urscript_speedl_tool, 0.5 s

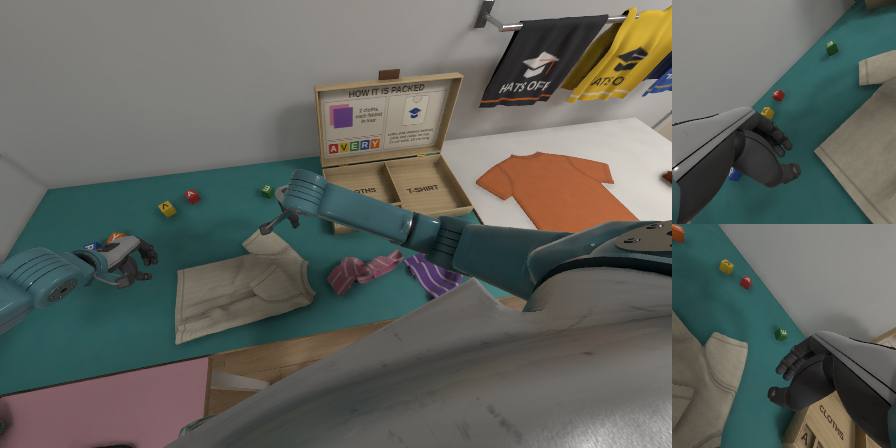R -112 527 375, 0 100 -1, -45 0 90, 21, tips 15 30 124, 21 66 125, 4 67 125. L -443 552 250, 0 100 -1, 19 -1 -98, 22, tips 15 -29 124, 21 -66 125, 4 -65 125. Base. Head -26 56. Camera 1424, 0 83 56, 100 0 0

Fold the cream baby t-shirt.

speedl(in_tool([0.085, 0.073, 0.051, 0.00, 0.00, 0.08]), a=5) # right
rq_move(192) # right
set_thumb([0.000, -0.006, 0.002]) # right
set_index([0.000, 0.003, 0.002]) # right
set_middle([0.000, -0.002, 0.000]) # right
speedl(in_tool([0.044, -0.025, 0.032, 0.01, -0.01, -0.17]), a=5) # left
rq_move(220) # left
set_thumb([0.000, -0.005, 0.000]) # left
set_index([0.000, 0.007, -0.002]) # left
set_middle([0.000, 0.004, -0.001]) # left
set_base([0.000, 0.000, 0.000])
set_head([0.00, 0.00])
